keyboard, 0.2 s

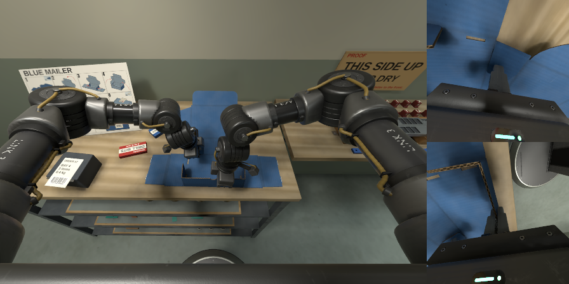R 24 594 282, -14 99 1, -1 1 -100, 3. L -63 605 440, 19 89 41, -8 -40 91, 0. Base. Head 0 52. Camera 645, 0 79 62, 100 0 0

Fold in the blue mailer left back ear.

R> x2
